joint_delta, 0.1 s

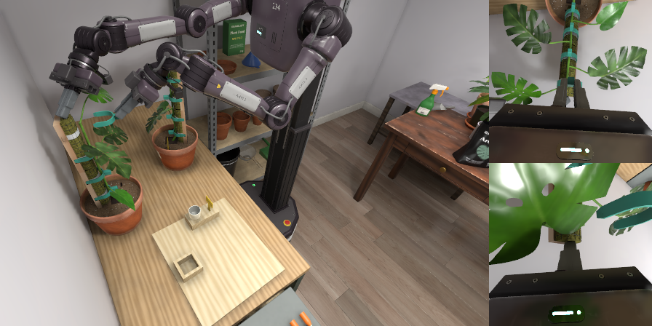R joints 75 -14 0 19 -24 -43 -2, 822 63 1263, 62 49 -62, -63 78 0, 0. L joints 36 4 -13 92 -34 -74 40, 691 94 1246, 74 -14 -66, 18 98 0, 11. Torso joints 938. Base. Camera 780 789 1665, -45 -58 -68, -83 55 8

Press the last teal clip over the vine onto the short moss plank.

R529496516429531519462501 L504500499493501503499489
